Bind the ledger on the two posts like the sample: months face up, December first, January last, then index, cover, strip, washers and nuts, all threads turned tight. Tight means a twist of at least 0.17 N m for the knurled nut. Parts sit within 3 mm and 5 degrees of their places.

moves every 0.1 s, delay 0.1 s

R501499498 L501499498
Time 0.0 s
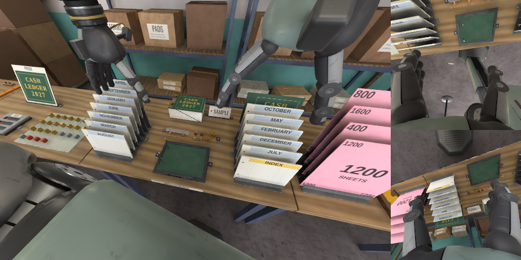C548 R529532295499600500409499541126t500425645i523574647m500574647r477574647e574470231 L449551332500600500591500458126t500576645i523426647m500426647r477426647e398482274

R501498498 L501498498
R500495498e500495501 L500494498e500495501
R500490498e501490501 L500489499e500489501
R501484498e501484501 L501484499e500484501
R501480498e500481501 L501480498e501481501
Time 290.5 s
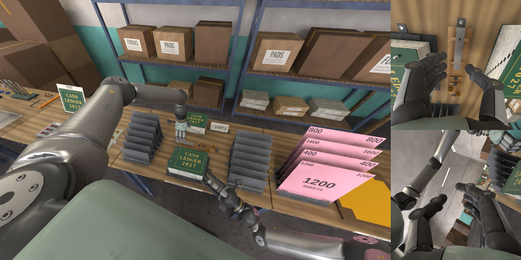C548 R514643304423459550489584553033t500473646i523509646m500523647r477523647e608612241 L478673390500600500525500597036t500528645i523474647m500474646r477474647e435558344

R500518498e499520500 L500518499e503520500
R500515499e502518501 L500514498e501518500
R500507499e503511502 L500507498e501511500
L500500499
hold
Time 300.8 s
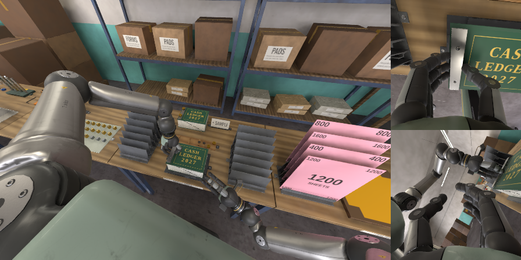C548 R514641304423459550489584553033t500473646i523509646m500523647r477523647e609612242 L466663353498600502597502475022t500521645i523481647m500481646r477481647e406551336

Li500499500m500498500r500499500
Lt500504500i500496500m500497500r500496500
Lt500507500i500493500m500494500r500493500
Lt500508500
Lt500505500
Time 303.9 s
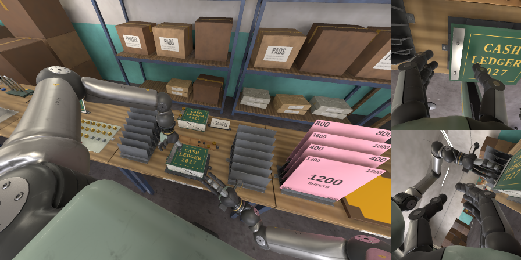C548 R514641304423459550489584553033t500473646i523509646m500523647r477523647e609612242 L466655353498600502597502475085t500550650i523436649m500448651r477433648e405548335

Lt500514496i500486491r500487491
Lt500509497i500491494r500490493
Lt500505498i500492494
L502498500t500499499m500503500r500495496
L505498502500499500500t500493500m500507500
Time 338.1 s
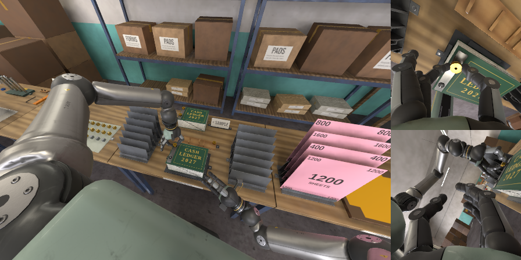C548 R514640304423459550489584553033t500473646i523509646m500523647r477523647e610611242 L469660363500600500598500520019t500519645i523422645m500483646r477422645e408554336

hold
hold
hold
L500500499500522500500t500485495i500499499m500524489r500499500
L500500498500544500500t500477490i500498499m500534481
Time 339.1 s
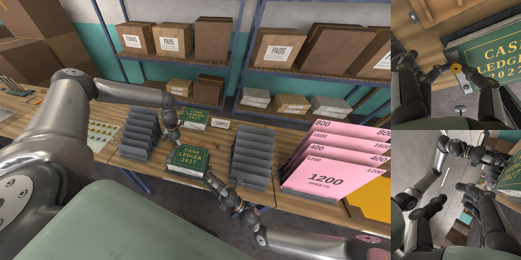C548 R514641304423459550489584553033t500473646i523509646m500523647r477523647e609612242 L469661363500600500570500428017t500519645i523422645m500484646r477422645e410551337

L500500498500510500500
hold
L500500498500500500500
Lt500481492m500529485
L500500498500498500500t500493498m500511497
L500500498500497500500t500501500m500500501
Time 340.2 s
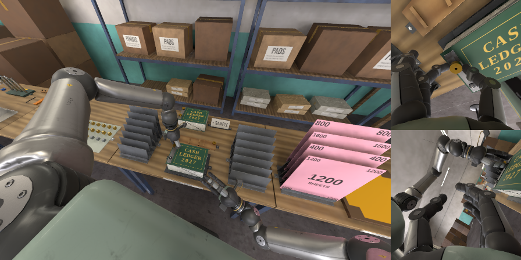C548 R514641304423459550489584553033t500473646i523509646m500523647r477523647e609612242 L469661363500600500562500422023t500521645i523422645m500481646r477422645e411550338

L500499499500475500500t500505499m500497499
L500499498500463500500t500503500i500495498m500498500r500496498
L501499499501453500500t500501500i500487493m500498500r500486492
L501499499501449500500i500486492r500483491
L500499499500448500500i500486492r500486491e500505501
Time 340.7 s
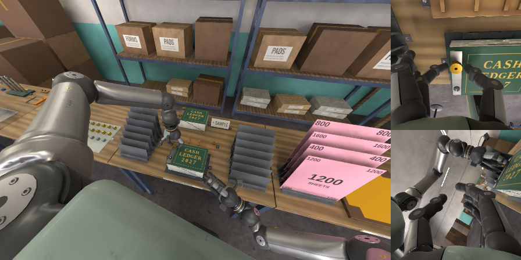C548 R514641304423459550489584553033t500473646i523509646m500523647r477523647e609612242 L469661363500600500597500475030t500526645i523415641m500478646r477415641e409553337

L500499499500448500500i500489492r500489492
L501498499500447500500i500490493r500494495
L500499498500448500500i500494495r500491492
L500499498500447500500i500493494
L500499499500449500500i500496496m500499500e502505501
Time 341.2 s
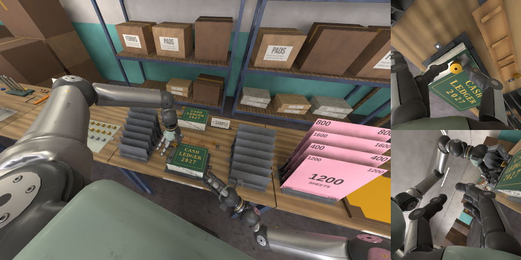C548 R514640304423459550489584553033t500473646i523509646m500523647r477523647e610611242 L469660363500600500574500567030t500525645i523400632m500477646r477402633e408555336

L500499499500449500500r500496496
L501499499500448500500r500496496
L501499499500447500500r500497498
L500499499500449501500e502502501
L500499499500449501500r500497497
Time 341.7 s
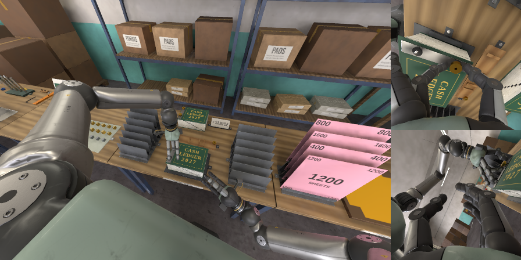C548 R514640304423459550489584553033t500473646i523509646m500523647r477523647e610611242 L469660363501600500486500599031t500525645i523398629m500476646r477399631e407559336

L501499499501449500500r500499499
L500499498501447500500
L499499498500447500500
L500499499500447500500
L500499499500449500500e503503501
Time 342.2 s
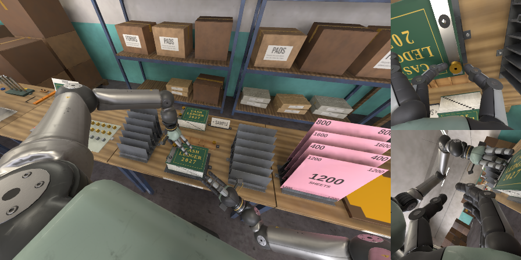C548 R514639304423459550489584553033t500473646i523509646m500523647r477523647e610611242 L469660363500600500410500544031t500525645i523398629m500476646r477397629e406561335

L501499499500449500500
L501499498500447500500e502499501
L500499498500447500500e503497502
L500498499501448500500
L500500498501448500500
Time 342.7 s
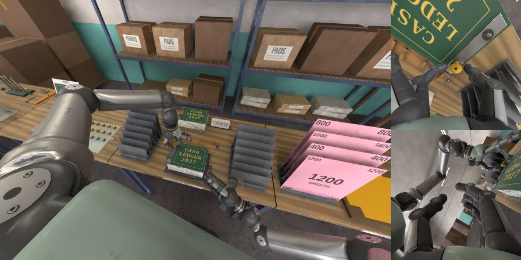C548 R514640304423459550489584553033t500473646i523509646m500523647r477523647e610611242 L469660363500600500414500450031t500525645i523398629m500476646r477398629e407562335

L500500498500449500500e502501501
L501499499500448500500e503496502
L501498499500447500500
L500499499500452500500e500500500
L500499499500470500500
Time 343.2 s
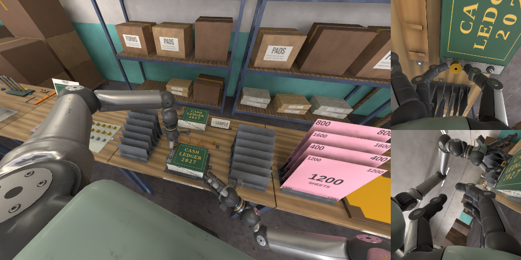C548 R514640304423459550489584553033t500473646i523509646m500523647r477523647e610611242 L469661363500600499493499400031t500525645i523398629m500476646r477398629e407562335

hold
L500499498
hold
Lt500499500
L500499499501501500500t500495500m500504500
L500499499501502500500
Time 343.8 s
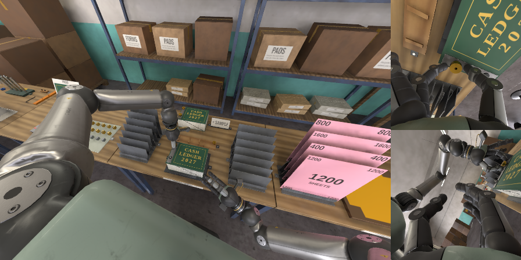C548 R514640304423459550489584553033t500473646i523509646m500523647r477523647e610611242 L469660363500600500510500401031t500525645i523398629m500476646r477398629e407562335

L500499498500503500500
L500498498500503500500t500495500m500504500
L500498499500504500500
L501498499500506500500t500499500m500504500
L501498499500510500500t500495498i500501501m500507498r500501501
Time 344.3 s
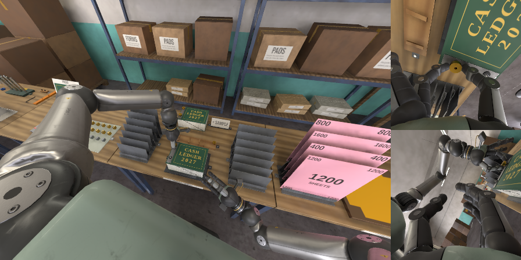C548 R514640304423459550489584553033t500473646i523509646m500523647r477523647e610611242 L469660363500600500504500400022t500520645i523398629m500480646r477398629e406562335

L500498499500518500500t500486494i500504503m500520491r500505504
L500498499500533500500t500478490i500506505m500531484r500506505
L500498499500545500500i500506505m500529485r500506505
L500498499500551500500i500506505m500529486r500506505e503495502
L501498499500553500500i500506505r500506505
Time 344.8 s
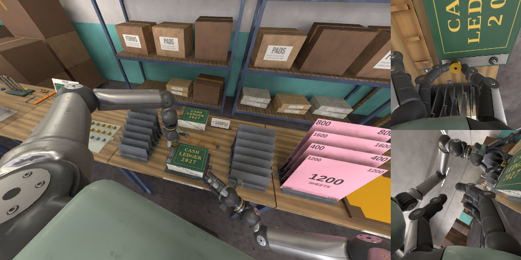C548 R514640304423459550489584553033t500473646i523509646m500523647r477523647e610611242 L469660363500600500449500414018t500518644i523403634m500483645r477403634e406561335

L501498499500552500500i500507505r500507505
L500498499500554500500i500507504m500528486r500507505e503494502
L500498499500553500500i500507504m500528487r500504503
L501498498500553500500t500481492i500507504r500504502
L501498498500553500500i500507504r500501500e503493502
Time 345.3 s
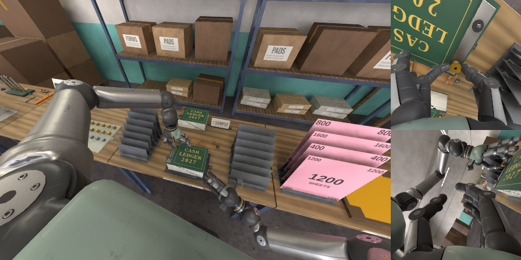C548 R514640304423459550489584553033t500473646i523509646m500523647r477523647e610611242 L469660363500600500400500496018t500518644i523413640m500482646r477411640e407558336

L500498499500553500500i500507504
L500498498500553500500i500507503m500527487r500503502
L500498498500553500500r500506503e504492502
L500498498500554500500
L500498498500550500500t500482492r500503501
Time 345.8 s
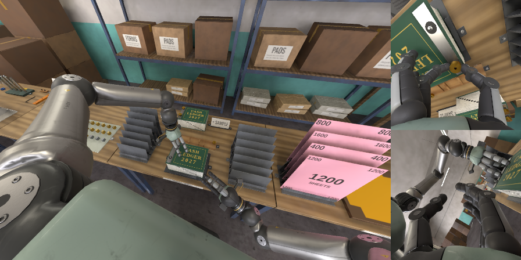C548 R514640304423459550489584553033t500473646i523509646m500523647r477523647e610611242 L469660363500600500442500582018t500518644i523422645m500482646r477417643e408555336

L500498498501531500500r500503501
L500498498501512500500m500527488r500503501
hold
hold
L500498498500498500500t500486495m500520492
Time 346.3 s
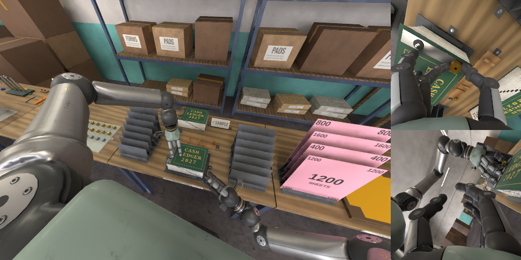C548 R514640304423459550489584553033t500473646i523509646m500523647r477523647e610611242 L469660363501600500477500597018t500518644i523423645m500482646r477421644e408554336

L500498498500497500500t500495499m500507498
L500498498500497500500t500501500m500499500r500499500
L500498498500497501500
L500498499500495501500t500500499
L501499499500492500500t500500499m500499499
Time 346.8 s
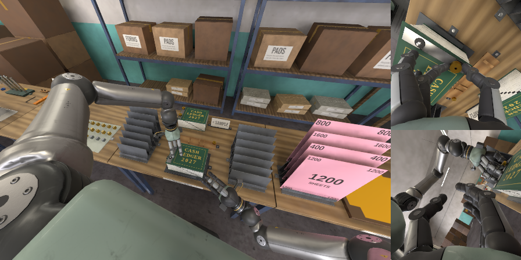C548 R514640304423459550489584553033t500473646i523509646m500523647r477523647e610611242 L469660363500600500472500596022t500521645i523423645m500481646r477420644e408554336

L501499499500485500500t500503500i500498499m500497500r500499499
L500499499501475500500t500504500m500496500
L500499499501463500500t500504500m500497500
L500499498500453500500i500492496r500492496e500503500
L500499498500449500500i500487493m500499500r500485492
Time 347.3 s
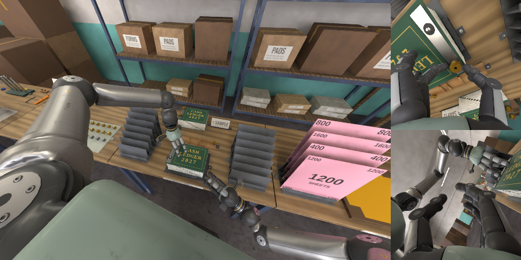C548 R514640304423459550489584553033t500473646i523509646m500523647r477523647e610611242 L469660363500600500431500573029t500524645i523421644m500477646r477419644e408555336

L501498499500449500500i500482490r500484490
L501499499500450500500i500487492r500488491
L500499499500449500500i500489492r500492493e501505500
L500499499500448500500r500491493
L500499499501448500500i500493494
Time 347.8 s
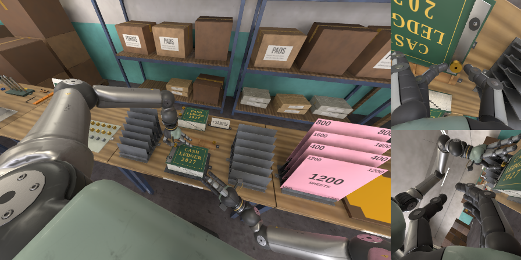C548 R514640304423459550489584553033t500473646i523509646m500523647r477523647e610611242 L469660363500600500401500485031t500525645i523403634m500477646r477404635e407558336

L500500498501449500500i500496496r500496496e502504501
L500499498500448500500r500498498
L501498499500449500500
L500499499500448500500i500499499
L500499499500448500500
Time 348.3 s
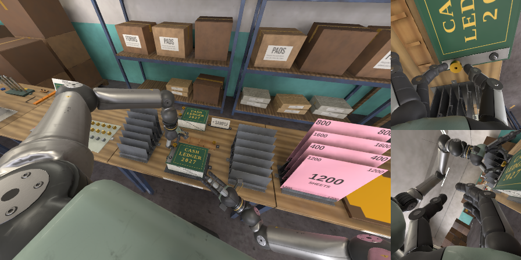C548 R514640304423459550489584553033t500473646i523509646m500523647r477523647e610611242 L469659363500600500456500410031t500525645i523398629m500477646r477398629e407560335

L500499498500452500500e501504500
L500499498501471500500
L500499499501490500500
hold
L501499499500500500500
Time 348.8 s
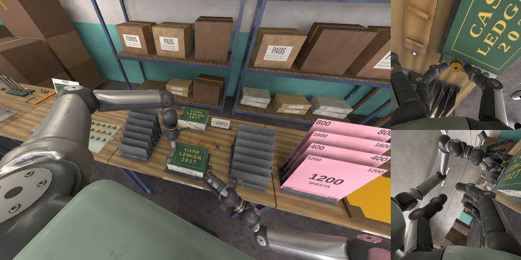C548 R514640304423459550489584553033t500473646i523509646m500523647r477523647e610611242 L469660363500600500510500401031t500525645i523397629m500477646r477397629e406562335

hold
Lt500499500
L500499499500501500500t500496500m500504500
L500499499500503500500
L501499499500503500500t500496500
L501498499500503500500t500496500m500504500
L500498499500504500500t500496500
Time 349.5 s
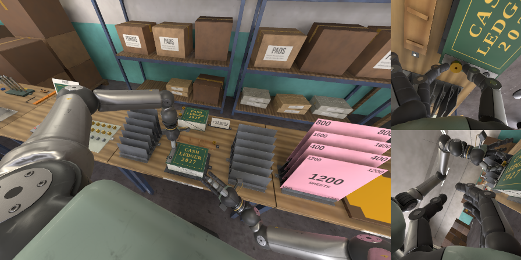C548 R514640304423459550489584553033t500473646i523509646m500523647r477523647e610611242 L469660363500600500508500400024t500522645i523397629m500480646r477397629e407562335

L500499498500505500500t500501500m500504500
L501499498500510500500t500495498i500501501m500507498r500501501
L501499499500518500500t500486494i500505504m500521491r500505505
L500499499500533500500t500477490i500506505m500533483r500506505
L500499498500546500500t500477489i500506505m500533482r500506505e503495502
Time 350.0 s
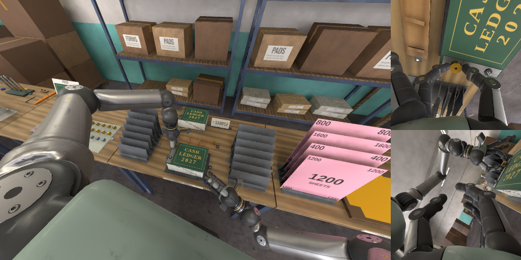C548 R514640304423459550489584553033t500473646i523509646m500523647r477523647e610611242 L469660363500600499490499401020t500520644i523398630m500482646r477398630e407562335

L500499498500551500500t500477490i500506505m500532483r500506505
L500498499500553500500i500506505r500506505
L500498499500554500500i500507505m500531484r500507505e504493503
L500499499500553500500t500478491i500507504
L500498499500553500500t500479491i500507504m500530484
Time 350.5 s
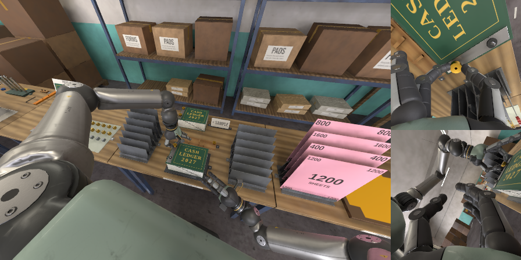C548 R514640304423459550489584553033t500473646i523509646m500523647r477523647e610611242 L469660363500600500414500449018t500519644i523407637m500483645r477407638e407559336

L500498499500553500500i500507504r500504503
L500499499500554500500i500507504m500530485r500505503e505493503
L501498499500553500500i500507504r500504502
L501498499500553500500t500480491m500529485r500501500
L501499499500553500500i500504502r500501500
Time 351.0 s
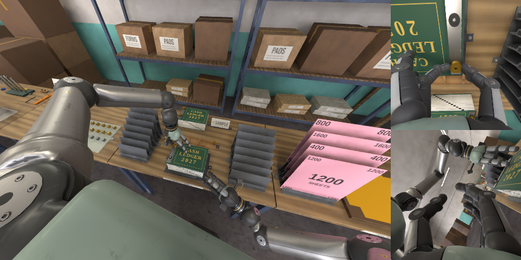C548 R514640304423459550489584553033t500473646i523509646m500523647r477523647e610611242 L469660363500600500410500544018t500519644i523418643m500483646r477415642e408556336

L501498499500553500500m500529486r500503502e504493502
L501498499500549500500
L501499499500531500500t500480492r500504502
Li500501500r500501500
hold
